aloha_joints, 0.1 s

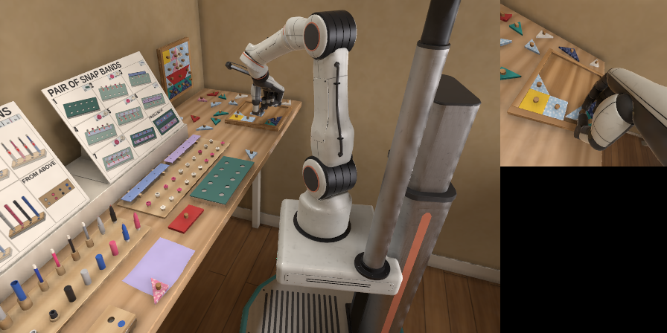R joints 57 5 111 -51 54 66, 297 -508 56, 9 2 -100, -41 -91 -6, 0, tips 24 51 154, 26 81 156, 9 62 98, -14 58 88, -31 57 79. Torso joints 390. Base. Camera 179 801 640, 10 -84 -54, -99 -12 0
[0.995, 0.088, 1.943, -0.891, 0.951, 1.147, 0.00, 0.024, 0.051, 0.154, 0.026, 0.081, 0.156, 0.009, 0.062, 0.098, -0.014, 0.058, 0.088, -0.031, 0.057, 0.079, 0.390, 0.000, 0.000, 0.000]

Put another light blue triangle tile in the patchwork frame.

[0.998, 0.119, 1.945, -0.930, 0.971, 1.208, 0.00, 0.024, 0.053, 0.153, 0.026, 0.080, 0.155, 0.009, 0.062, 0.098, -0.014, 0.058, 0.088, -0.029, 0.057, 0.080, 0.390, 0.000, 0.000, 0.000]
